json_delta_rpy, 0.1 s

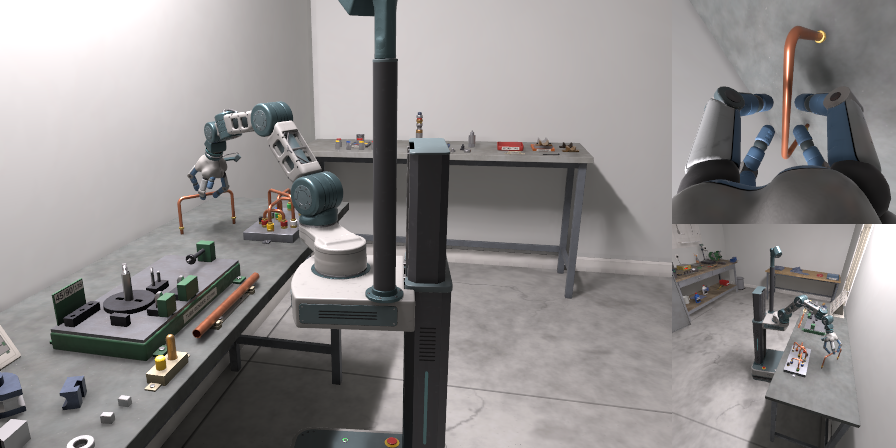R 598 -518 145, 36 -37 -86, 9 93 -36, 46, tips 0 -32 157, 32 0 157, 0 32 157, -33 0 157. Base. Camera -96 1363 606, 12 -95 -29, -99 -11 -2

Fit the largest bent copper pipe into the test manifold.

{"arm": {"position": {"x": 1.0, "y": -1.5, "z": -3.3}, "rotation": {"roll": 1.3, "pitch": 1.4, "yaw": 0.1}}}
